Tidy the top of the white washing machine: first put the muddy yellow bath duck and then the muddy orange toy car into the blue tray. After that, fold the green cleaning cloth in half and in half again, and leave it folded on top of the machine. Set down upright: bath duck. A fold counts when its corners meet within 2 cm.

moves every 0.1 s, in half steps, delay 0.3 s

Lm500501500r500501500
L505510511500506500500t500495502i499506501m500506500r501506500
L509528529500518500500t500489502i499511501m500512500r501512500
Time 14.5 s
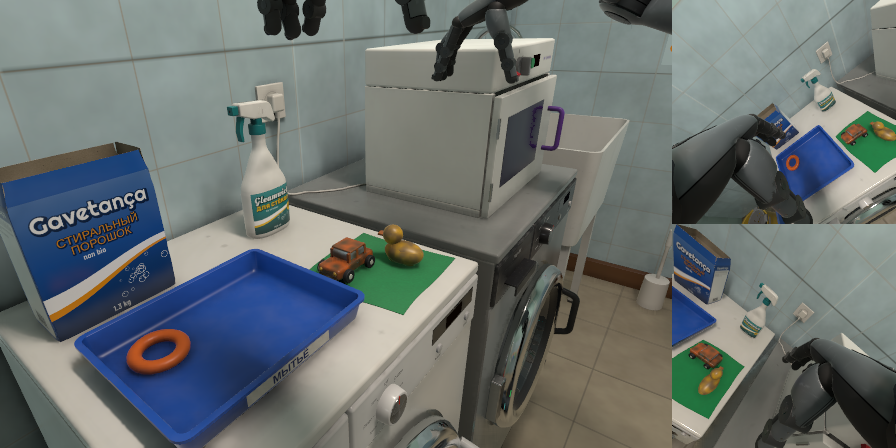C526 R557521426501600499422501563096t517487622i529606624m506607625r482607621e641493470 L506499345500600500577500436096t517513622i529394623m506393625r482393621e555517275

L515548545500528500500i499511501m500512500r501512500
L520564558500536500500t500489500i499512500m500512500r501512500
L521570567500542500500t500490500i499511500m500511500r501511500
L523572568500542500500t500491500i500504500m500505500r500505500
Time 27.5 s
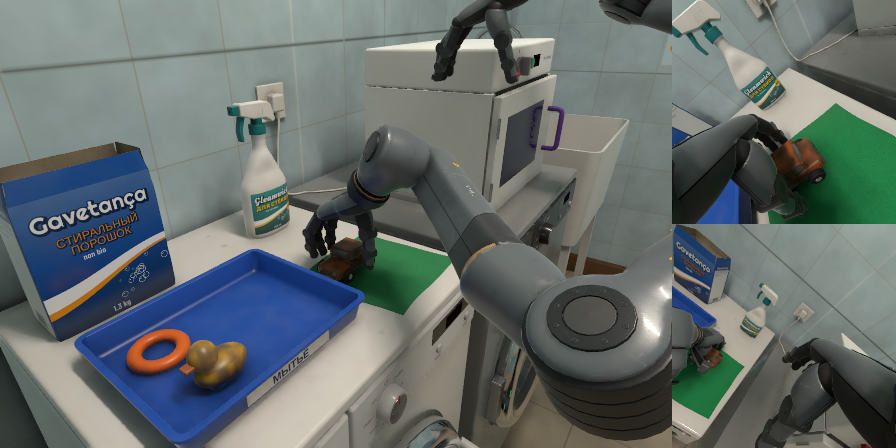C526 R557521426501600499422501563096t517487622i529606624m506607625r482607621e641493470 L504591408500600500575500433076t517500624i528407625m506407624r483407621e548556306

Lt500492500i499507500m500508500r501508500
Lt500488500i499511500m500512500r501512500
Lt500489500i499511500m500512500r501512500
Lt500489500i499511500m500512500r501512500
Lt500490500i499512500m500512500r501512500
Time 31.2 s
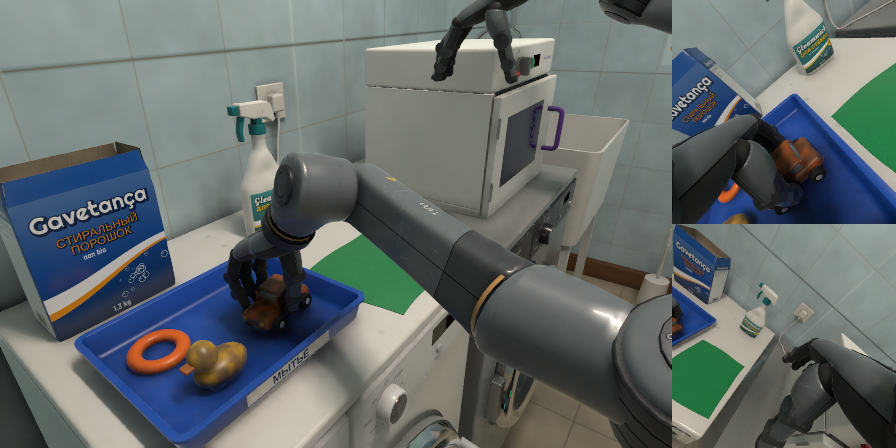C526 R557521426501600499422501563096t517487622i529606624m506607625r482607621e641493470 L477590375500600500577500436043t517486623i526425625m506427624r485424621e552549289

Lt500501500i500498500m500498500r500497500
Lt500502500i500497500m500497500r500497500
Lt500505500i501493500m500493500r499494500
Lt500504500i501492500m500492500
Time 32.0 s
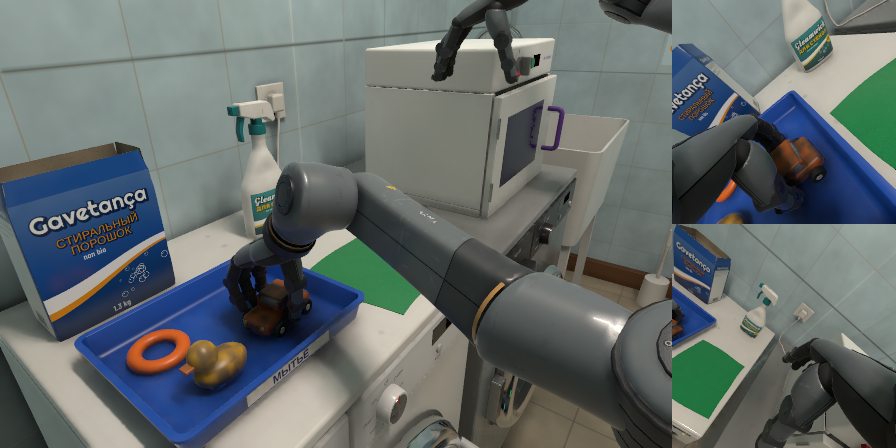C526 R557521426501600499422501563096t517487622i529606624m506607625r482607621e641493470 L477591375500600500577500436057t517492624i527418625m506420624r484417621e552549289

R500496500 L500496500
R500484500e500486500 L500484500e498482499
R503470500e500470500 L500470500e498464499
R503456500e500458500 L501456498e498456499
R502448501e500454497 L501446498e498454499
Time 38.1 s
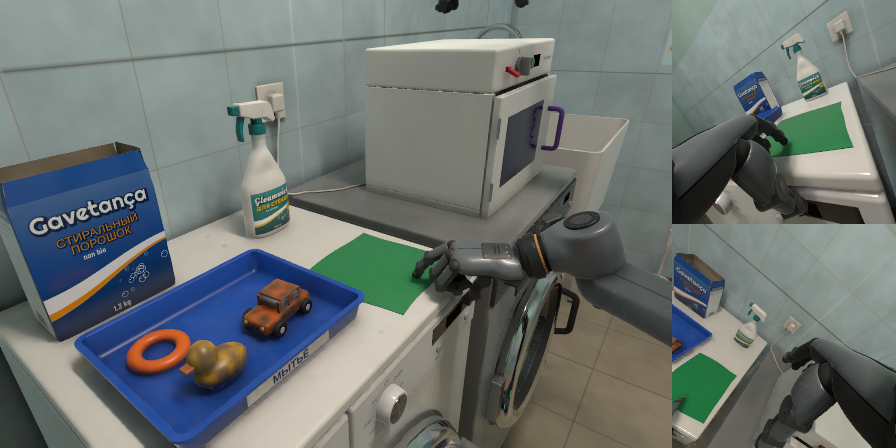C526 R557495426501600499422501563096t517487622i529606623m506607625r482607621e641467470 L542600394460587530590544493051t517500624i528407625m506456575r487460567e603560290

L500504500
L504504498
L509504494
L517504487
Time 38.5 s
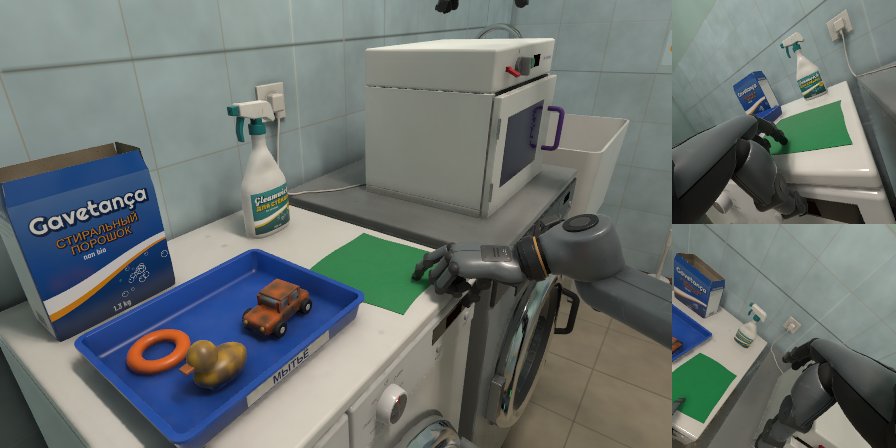C526 R557495426501600499422501563096t517487622i529606623m506607625r482607621e641467470 L542600394460587530590544493051t517500624i528407625m506456575r487460567e603560290

L523504482i500502501
L528502478i500503501
L531502478i499505501
L530504479
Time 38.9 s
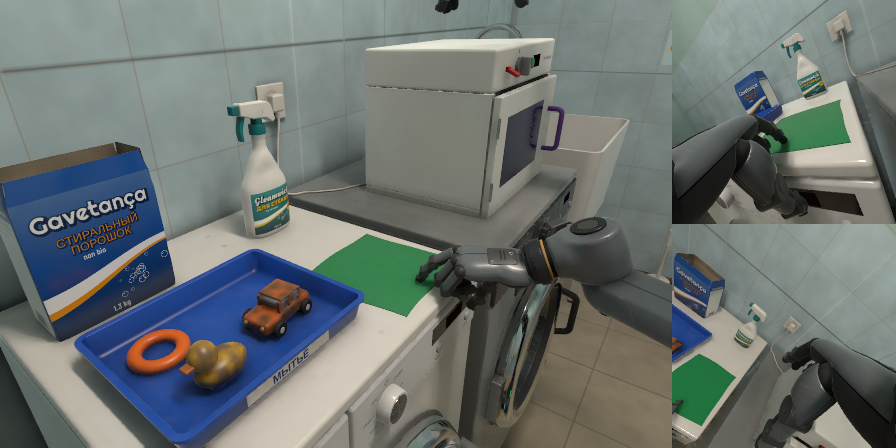C526 R557495426501600499422501563096t517487622i529606623m506607625r482607621e641467470 L545601392460587530590544493053t517500624i528405625m506456575r487460567e604560289

L527504480i499506500
L519504484
L513504489i499506500
hold
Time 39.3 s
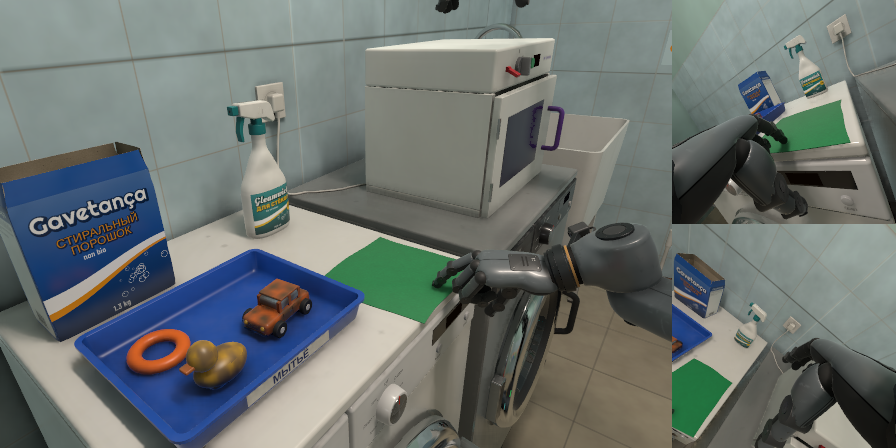C526 R557495426501600499422501563096t517487622i529606623m506607625r482607621e641467470 L551601388460586531589544493053t517500624i528405625m506456575r487460567e608557284

Li499506501
hold
hold
Lt500499500i500503501
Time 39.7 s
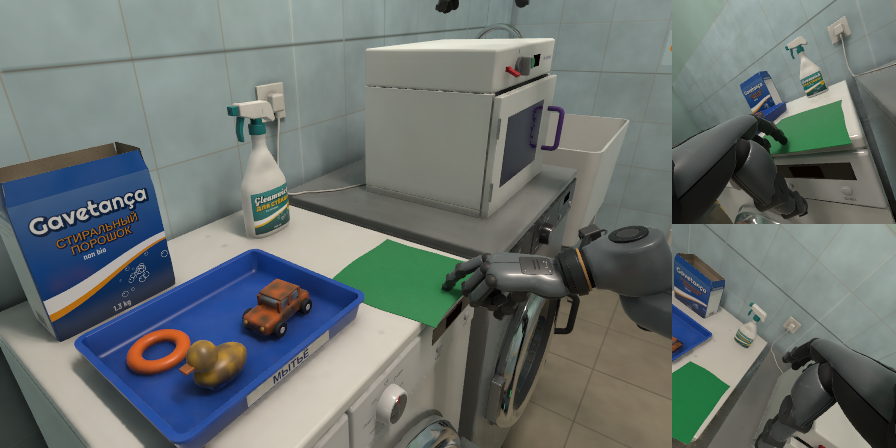C526 R557495426501600499422501563096t517487622i529606623m506607625r482607621e641467470 L553601386460586531589544493052t517500624i528407625m506456575r487460567e610556282

L497504500t500497500i499506500m500500499r500500499
L496502499t500499500i500503500m500500501r500500499
L494502501t500497500i499505500m500500501r500500501
L494502501t500497499i499506500r500500501
L493500500t500494499i499506500
L493500500t500496500i499506501m500500499
L494500501t500495500i499507500
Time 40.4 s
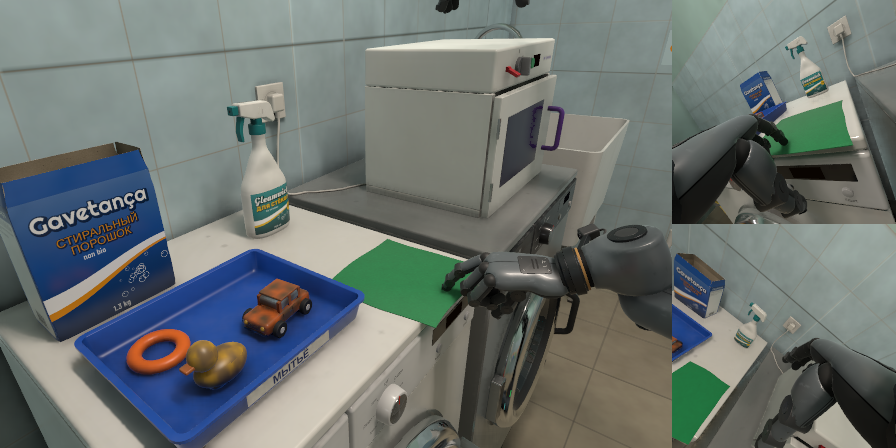C526 R557495426501600499422501563096t517487622i529606623m506607625r482607621e641467470 L552600386460586531589544493048t517497624i528409625m506456575r487460567e610556282

L496500499t500495500
L494500498t500494500i499507500
L493500500t500497500
L494500501t500495500i499508500
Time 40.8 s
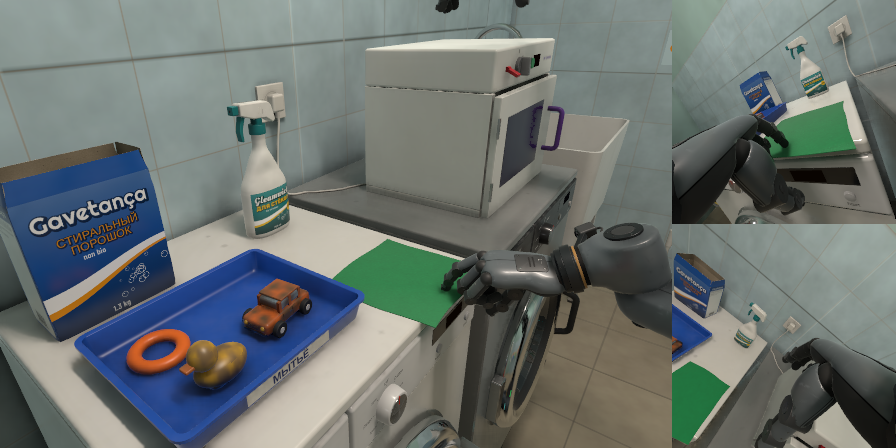C526 R557495426501600499422501563096t517487622i529606623m506607625r482607621e641467470 L552600386460586530590544493041t517492623i527413625m506456575r487460567e609556282

L496500499t500493500i500505500
L494500501t500496500i499507500
L494500501i499510500
L494500501t500496500i500507500
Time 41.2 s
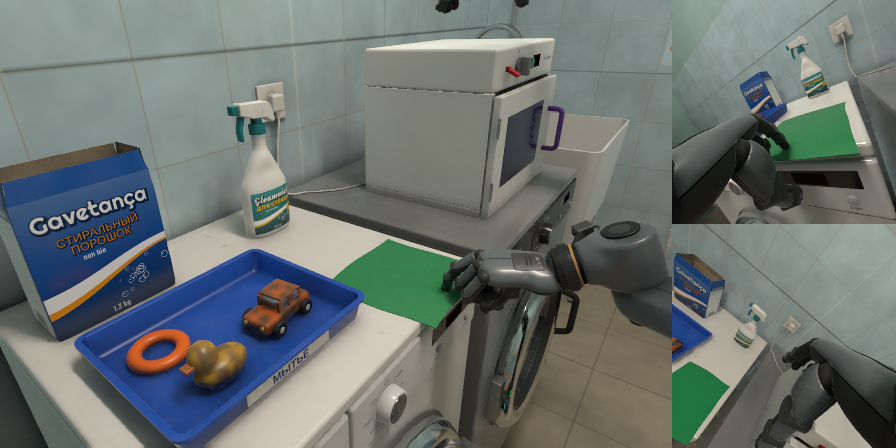C526 R557495426501600499422501563096t517487622i529606623m506607625r482607621e641467470 L550599386460586530590544493033t517487623i527418625m506456575r487460567e609556282

L494500501t500497500i500504500
L496500499t500495500i500499500
L494500501
L494498501t500494500
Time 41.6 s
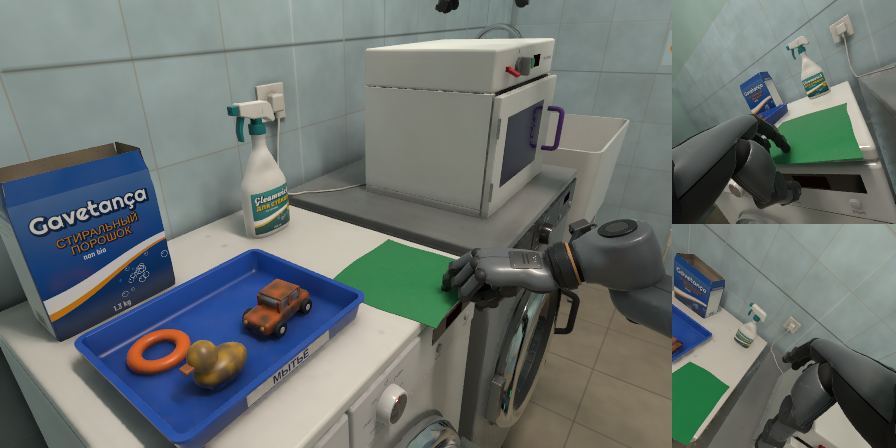C526 R557495426501600499422501563096t517487622i529606623m506607625r482607621e641467470 L549599386460586530590544493025t517482623i526424625m506456575r487460567e609556283

L494498501t500497500i500502500
L494496501i500506499m500500499r500500498
L494494501i500503500m500500501r500500499
L494494501t500494500i500506500m500500501
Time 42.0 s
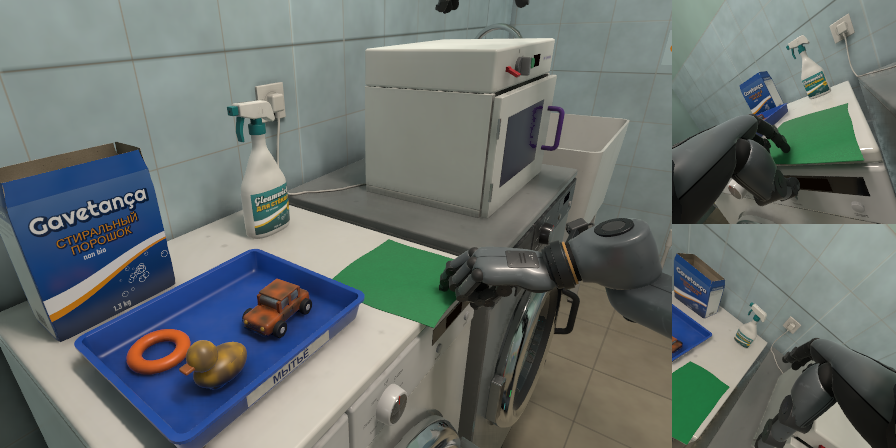C526 R557495426501600499422501563096t517487622i529606623m506607625r482607621e641467470 L548598386460587530590544493021t517477623i526423625m506456575r487460567e608556283

L496496499t500490500i499510500r500500501
L496496499t500497500i500505500
L497494500t500497500i500505500
L496494502t500497500i500505500
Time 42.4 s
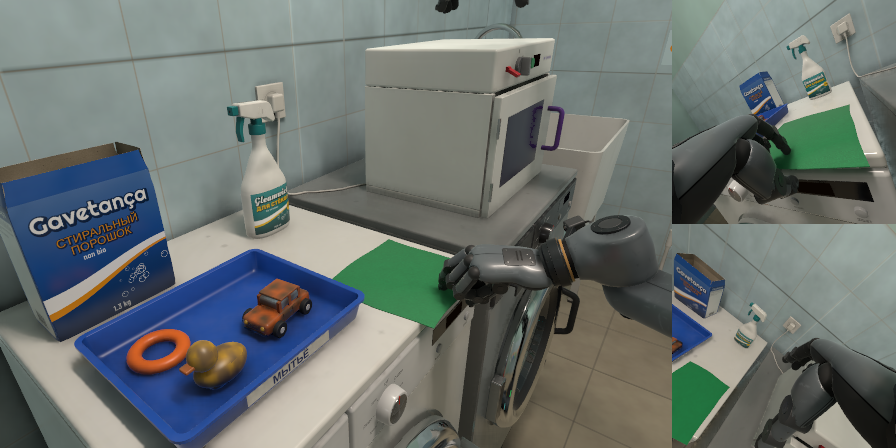C526 R557495426501600499422501563096t517487622i529606623m506607625r482607621e641467470 L547597386460587530590543493016t517474624i526428625m506456575r487460566e608557283

hold
L497496500498500499500t500496500i500506500
L494476505498500496500t500495500i500506500
L485450511496500495500i500507500e485506511
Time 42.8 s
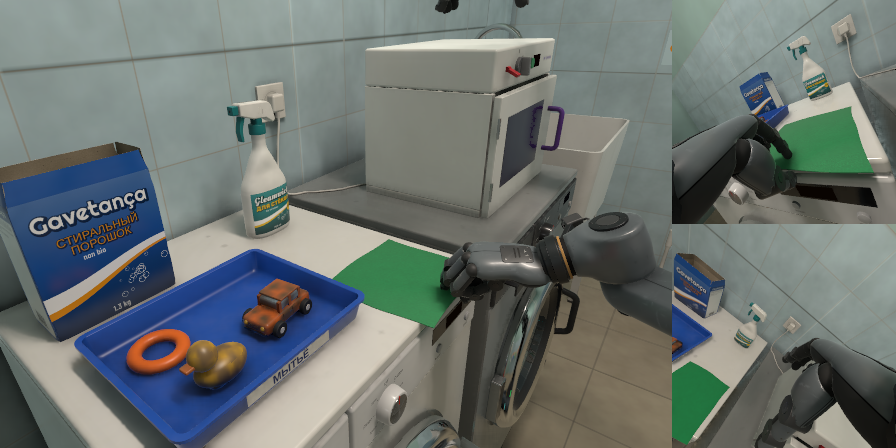C526 R557495426501600499422501563096t517487622i529606623m506607625r482607621e641467470 L546596386460587530590544493005t517468624i525436625m506456575r487460567e607557283

L477438515489500487500t500495500i500507500e474514526
L470436521485498479500t500495500i500507500e466522547
L471442523481498474500t499495500i499507499
L472450522478500469500t500494500i500508498
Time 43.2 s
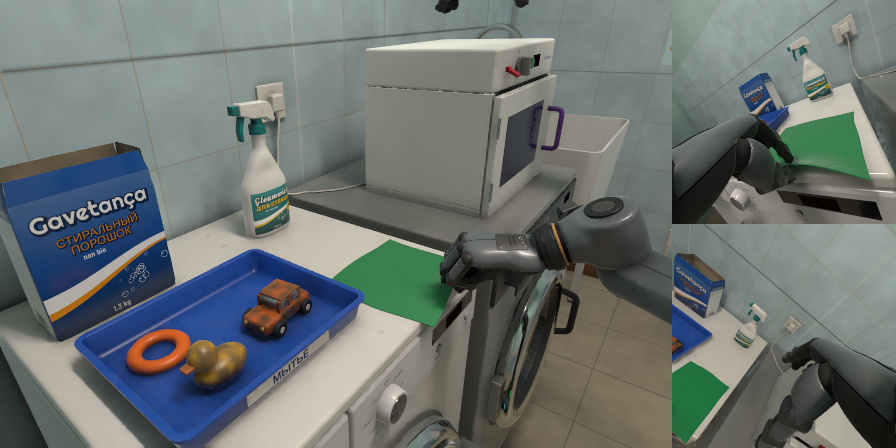C526 R557495426501600499422501563096t517487622i529606623m506607625r482607621e641467470 L545591388462588529591541492000t517463624i524442625m506456575r487460567e606557284

L473456520478500469500t500494499i499506498
L472460522478500469500t501491497i499510497m500500499r500500499
L471474523477500471500t502486496i499514495m500500497r500500497
L471488523478500472500
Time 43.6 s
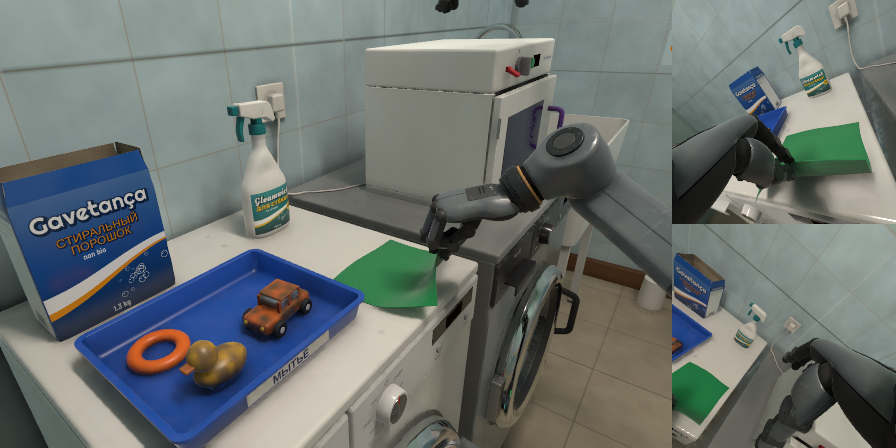C526 R557495426501600499422501563096t517487622i529606623m506607625r482607621e641467470 L539579392479597516597523488000t516462625i524446626m506456575r487460567e598562297

L474498519482500477500m500500497r500500497e455490559
L483500513487500483500t503486496m500500497r500500497e468490538
L491500506494500491500m500500497r500500497
Lm500500497r500500497
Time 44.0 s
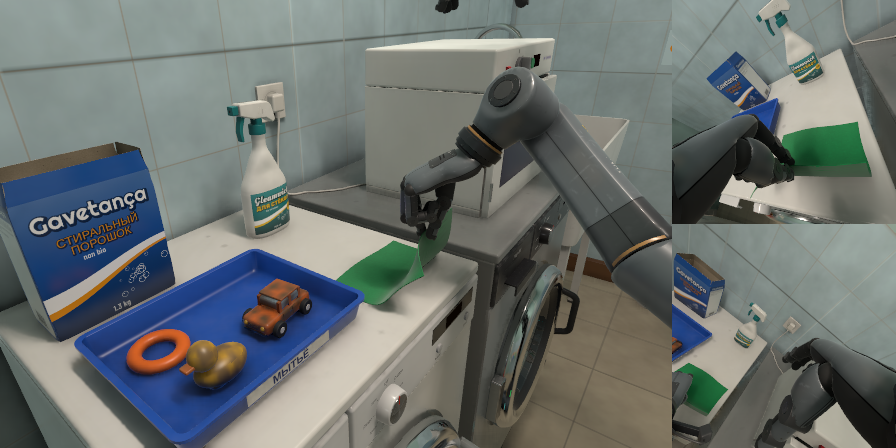C526 R557495426501600499422501563096t517487622i529606623m506607625r482607621e641467470 L533573396501600499599499486000t515462625i524448625m506456573r487460564e587564317

Lm500500497r500500497
Lm500500497
Lm500500497r500499497
Lm500500497
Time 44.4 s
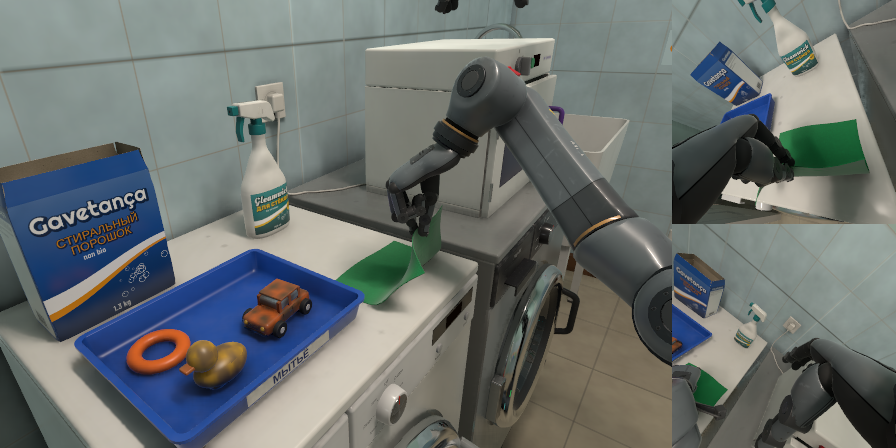C526 R557495426501600499422501563096t517487622i529606623m506607625r482607621e641467470 L531573398510599493598490486000t515462625i524448625m506456569r487460561e582562322

Lm500500497
Lm500499498r500499499
Lr500498499
hold
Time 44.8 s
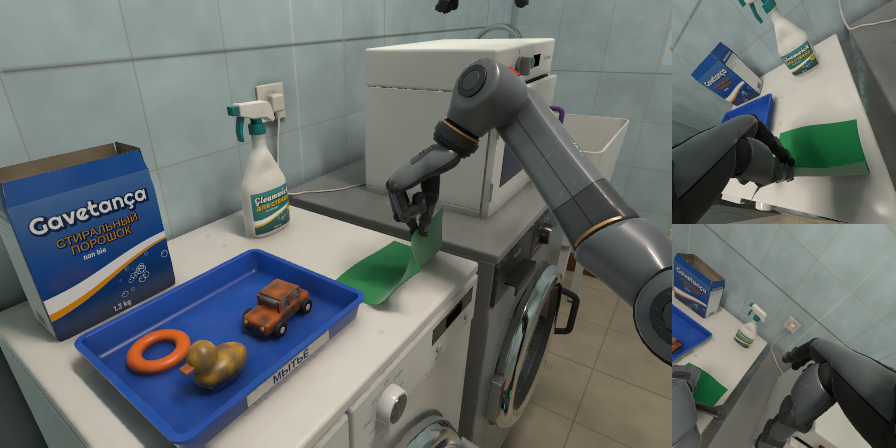C526 R557495426501600499422501563096t517487622i529606623m506607625r482607621e641467470 L531573398509599493599490486000t515462625i524448625m506456566r487459557e582562322

hold
hold
hold
L489500515500506500500
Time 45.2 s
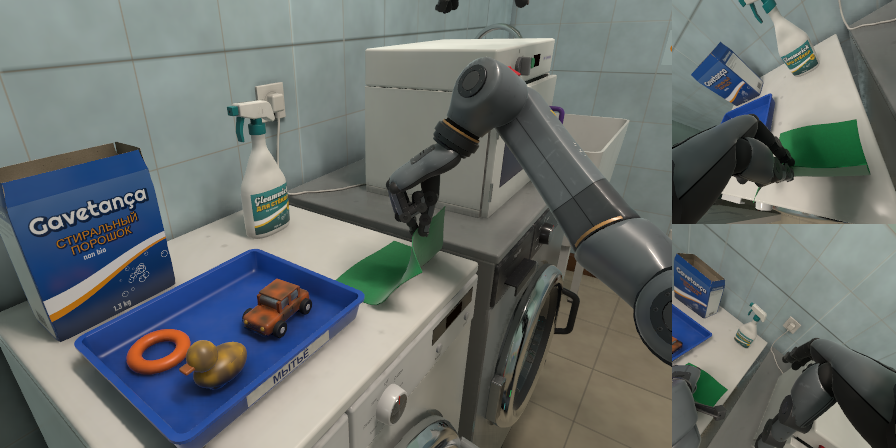C526 R557495426501600499422501563096t517487622i529606623m506607625r482607621e641467470 L531573398509599493599490486000t515462625i524448625m506455564r486457556e582562322

L478502531500512500500
L473508535502510504500
L475514531509506509500
L479514522511504513500
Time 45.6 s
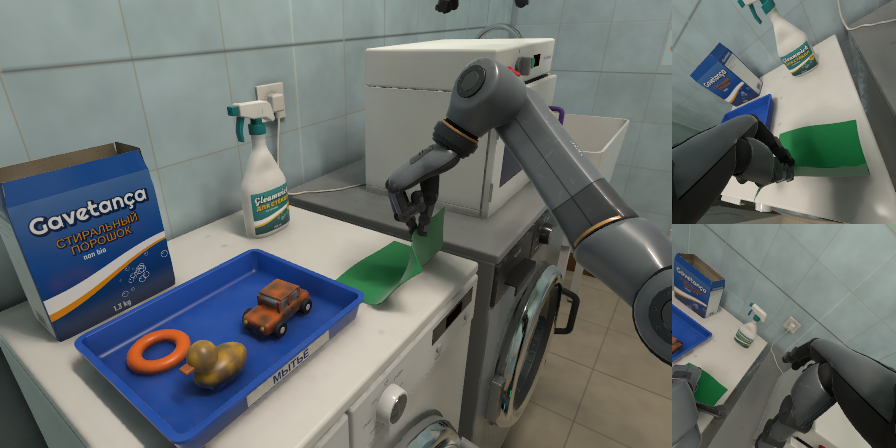C526 R557495426501600499422501563096t517487622i529606623m506607625r482607621e641467470 L530573399509599493598490484000t515462625i524448625m506455564r486457556e582562323

L486514512509502511500
L494508505505500506500
L499502502503500502500
hold
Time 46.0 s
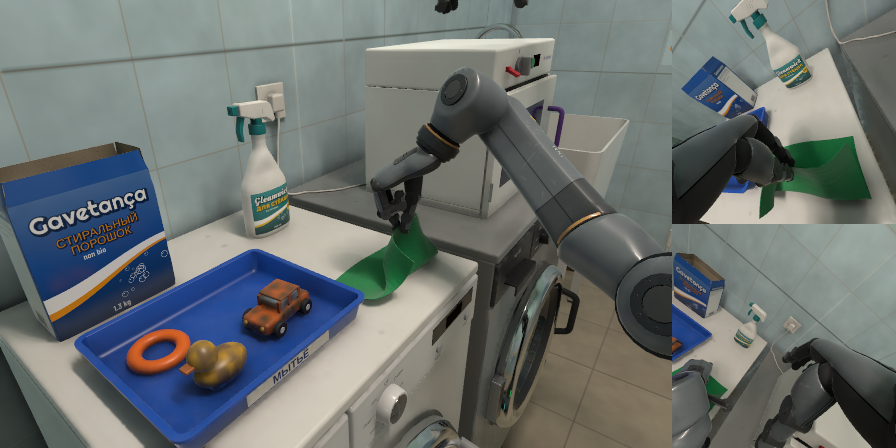C526 R557495426501600499422501563096t517487622i529606623m506607625r482607621e641467470 L525576406503600497598496478000t515461625i524448625m506455564r486457556e579561324

hold
hold
hold
hold
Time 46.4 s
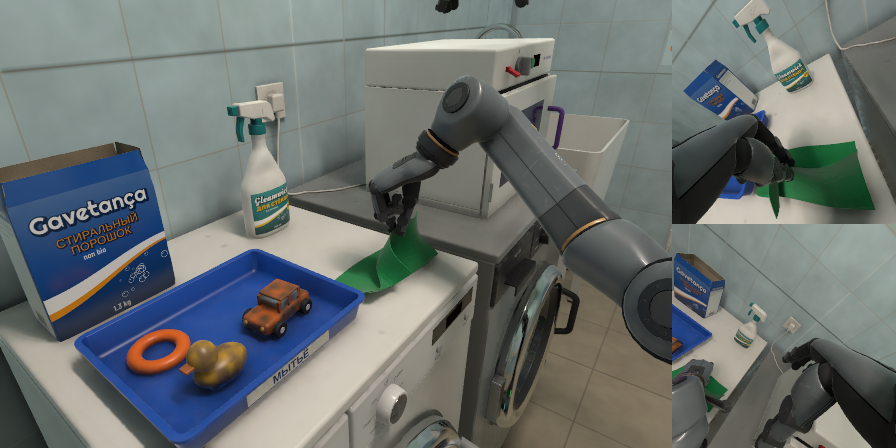C526 R557495426501600499422501563096t517487622i529606623m506607625r482607621e641467470 L524577407501600500598499478000t515461625i524448625m506455564r486457556e580562323

hold
hold
hold
hold
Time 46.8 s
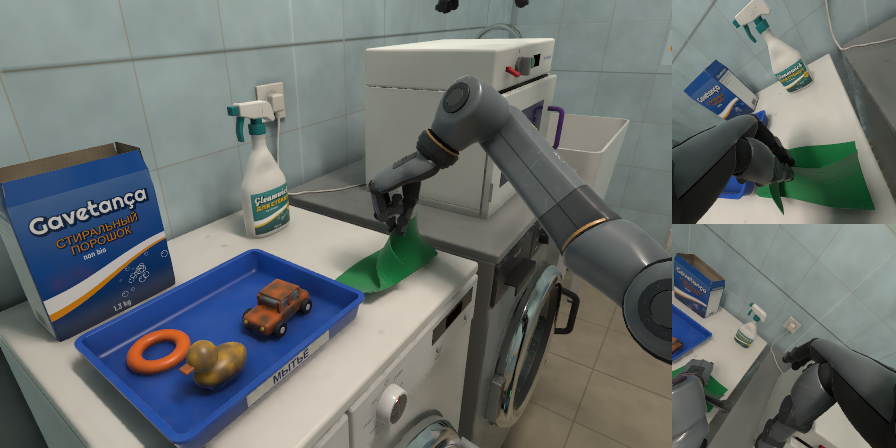C526 R557495426501600499422501563096t517487622i529606623m506607625r482607621e641467470 L524577407501600500598499478000t515461625i524448625m506455564r486457556e580562323

hold
hold
hold
hold
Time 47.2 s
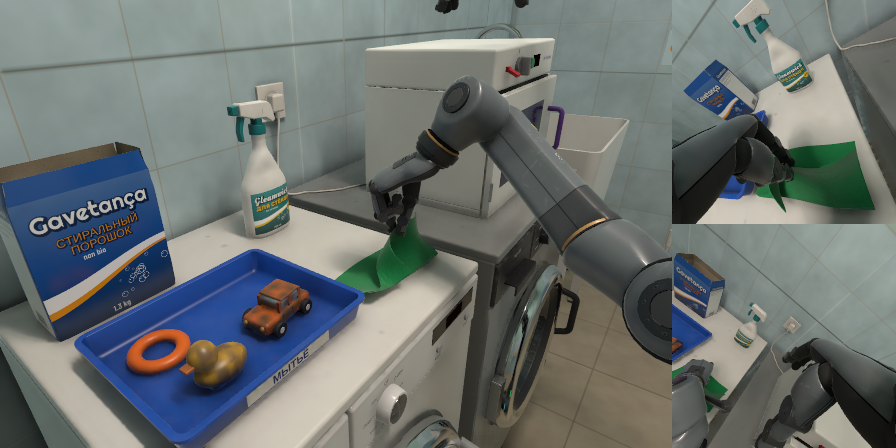C526 R557495426501600499422501563096t517487622i529606623m506607625r482607621e641467470 L524577407501600500598499478000t515461625i524448625m506455564r486457556e580562323

hold
hold
hold
L501494498494504495500
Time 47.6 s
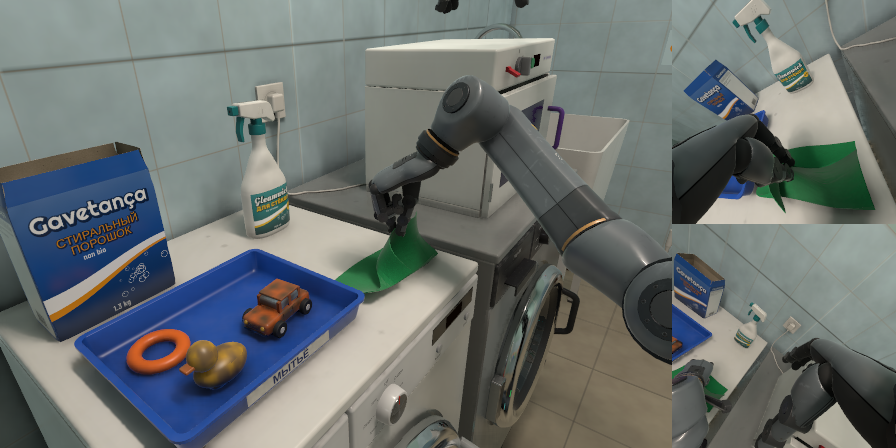C526 R557495426501600499422501563096t517487622i529606623m506607625r482607621e641467470 L524577407501600500598499478000t515461625i524448625m506455564r486457556e580562323

L504488498490508490500
L505484496485514487500
L506482495480516483500
L505478494480516480500
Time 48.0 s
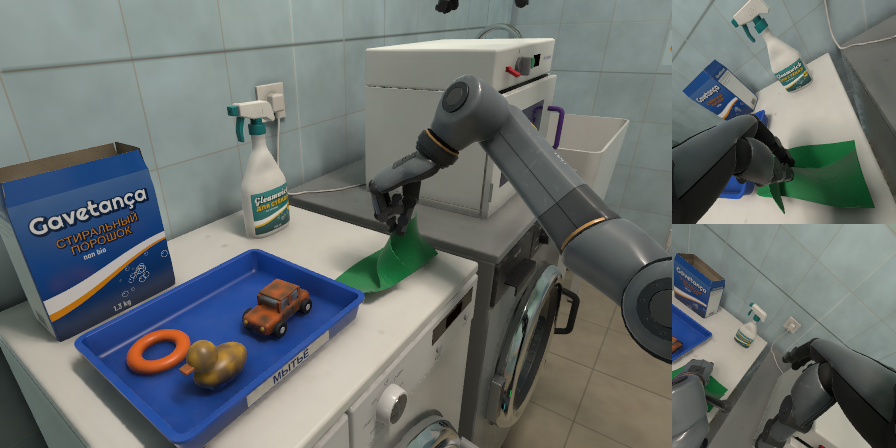C526 R557495426501600499422501563096t517487622i529606623m506607625r482607621e641467470 L524576406502600498597498477000t515461625i524448625m506455564r486457556e579561324

L506478495480518480500
L507480493480518480500
L506480495478516482500e465478522
L506484499485514487500e445464498
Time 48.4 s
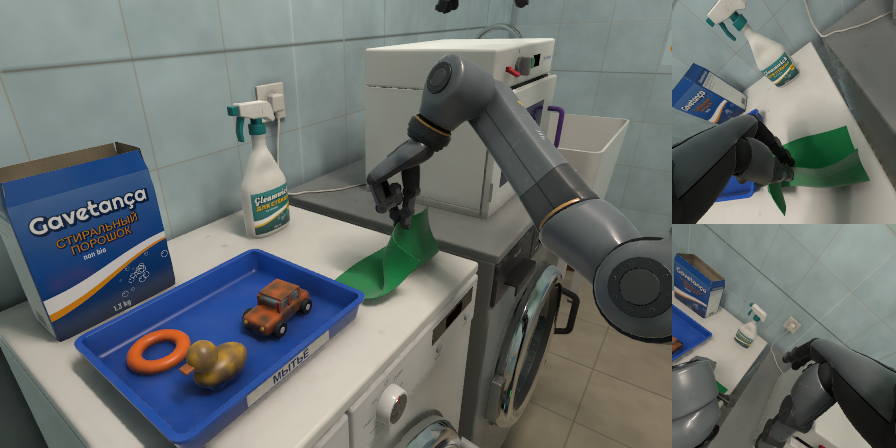C526 R557495426501600499422501563096t517487622i529606623m506607625r482607621e641467470 L525572405513598484593483468000t515462625i524448625m506455564r486457556e574559329

L502490497490508490500e434454475
L501494496494504495500e456466478
hold
hold
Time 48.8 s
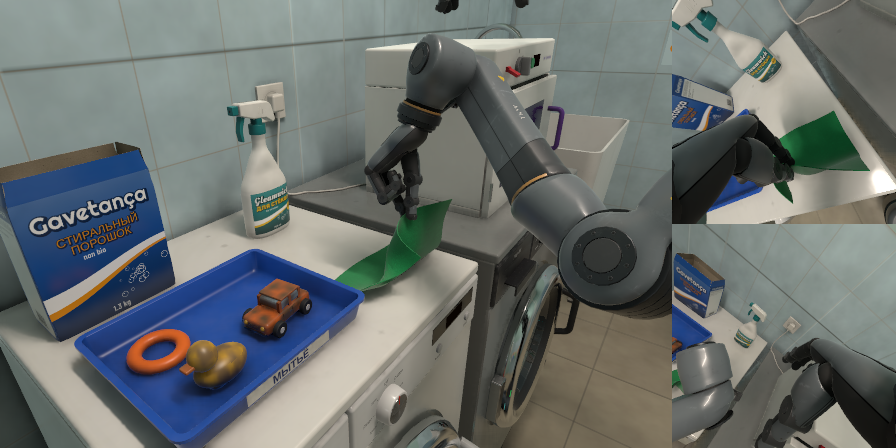C526 R557495426501600499422501563096t517487622i529606623m506607625r482607621e641467470 L527568403521592468585466460000t515462625i524448625m506455564r486457556e566553332

L500500500501498498500
hold
L500502500500500500500
hold
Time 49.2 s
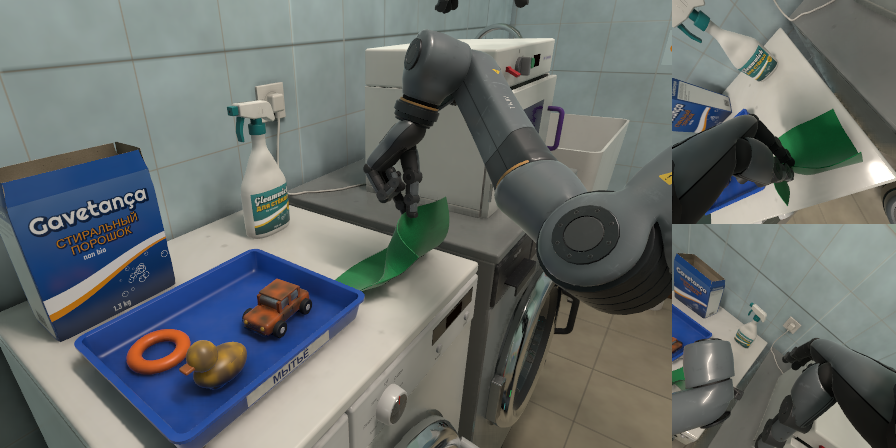C526 R557495426501600499422501563096t517487622i529606623m506607625r482607621e641467470 L527568403523591464584463460000t514462625i524448625m506455564r486457556e560549329

hold
hold
hold
hold
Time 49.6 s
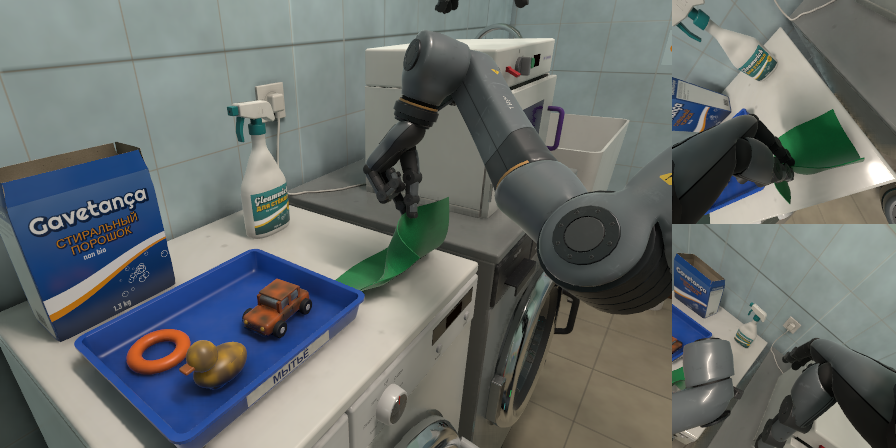C526 R557495426501600499422501563096t517487622i529606623m506607625r482607621e641467470 L527568403523591465584463460000t515462625i524448625m506455564r486457556e561549329

hold
hold
hold
L489500505505494494500
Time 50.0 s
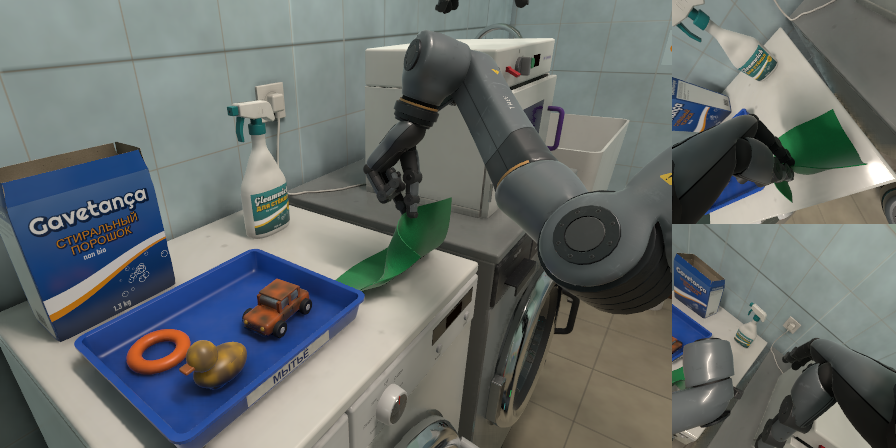C526 R557495426501600499422501563096t517487622i529606623m506607625r482607621e641467470 L527568403523591465584463460000t515462625i524448625m506455564r486457556e561549329

L476502510507486487500
L465504514510480483500
L458506517514476481500
L458510517516474477500
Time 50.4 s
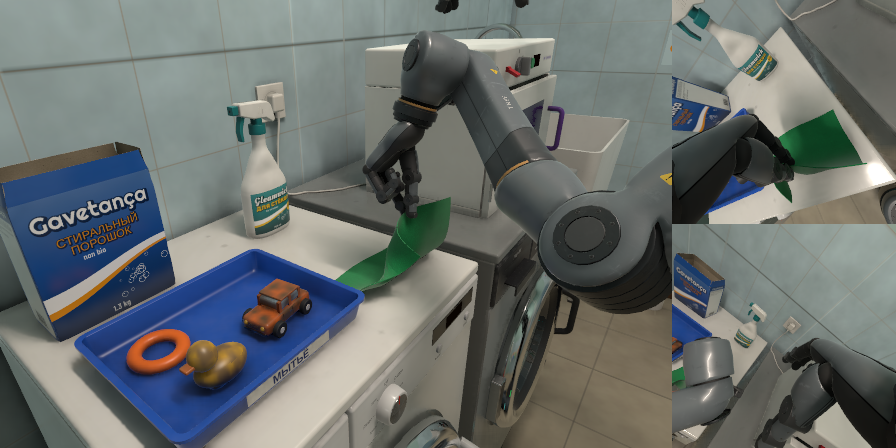C526 R557495426501600499422501563096t517487622i529606623m506607625r482607621e641467470 L527568403525591466584462461000t514462625i524448625m506455564r486457556e561549330

L460516515516474477500
L462524515517474480500
L465530512517474483500
L471526509515480486500
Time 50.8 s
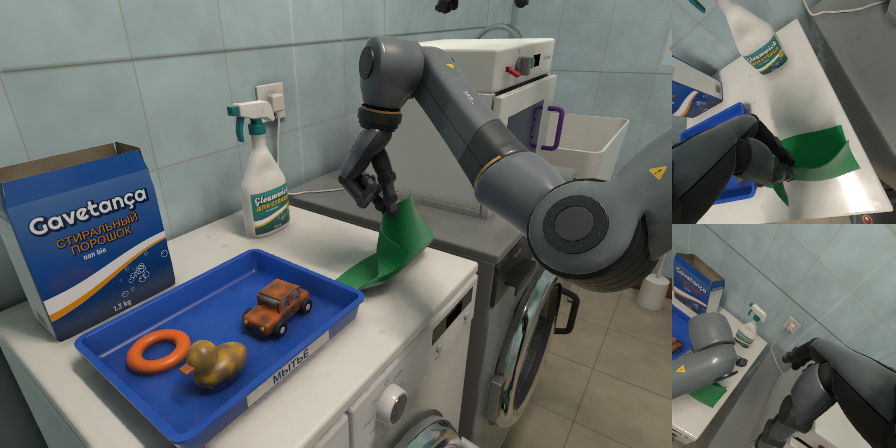C526 R557495426501600499422501563096t517487622i529606623m506607625r482607621e641467470 L519569407544588480583452472000t514462625i524448625m506455564r486457556e560547336

L481520506510486490500
L490510503506492495500
hold
hold
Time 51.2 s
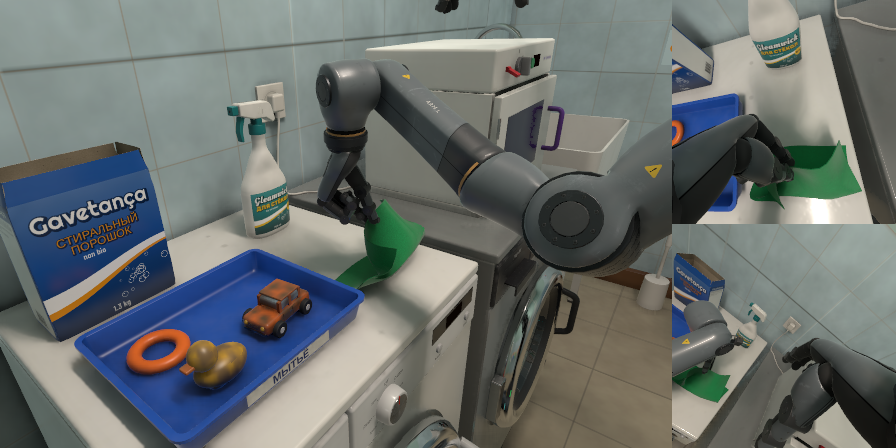C526 R557495426501600499422501563096t517487622i529606623m506607625r482607621e641467470 L512575411558581500580443480000t514462625i524448625m506455564r486457556e560547339

hold
hold
hold
hold
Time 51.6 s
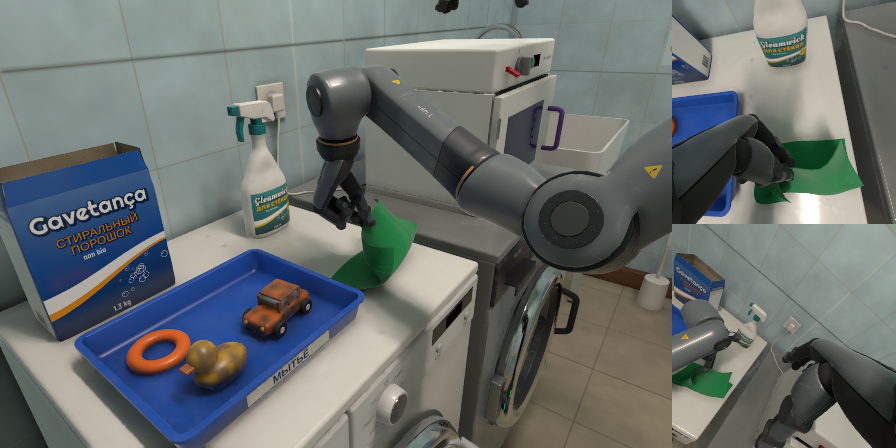C526 R557495426501600499422501563096t517487622i529606623m506607625r482607621e641467470 L510576411560580504579441481000t514462625i524448625m506455564r486457556e560547339

L500500500
hold
hold
hold
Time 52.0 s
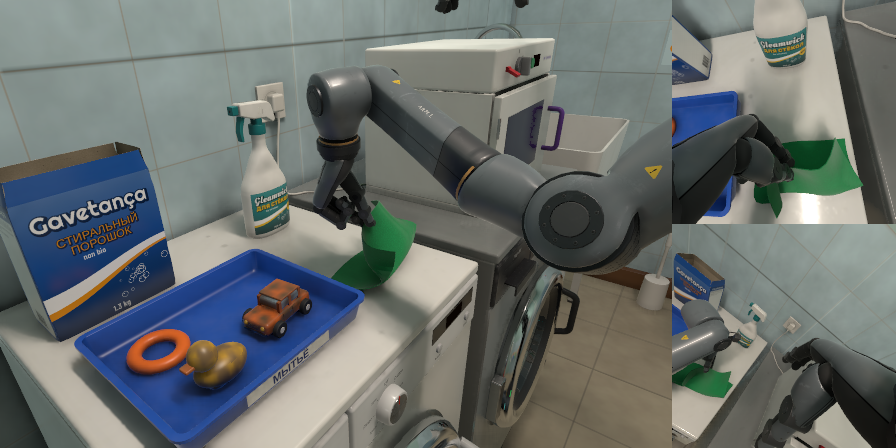C526 R557495426501600499422501563096t517487622i529606623m506607625r482607621e641467470 L510576411560580504579441481000t514462625i524448625m506455564r486457556e560547339

hold
hold
hold
L504500501499500509500
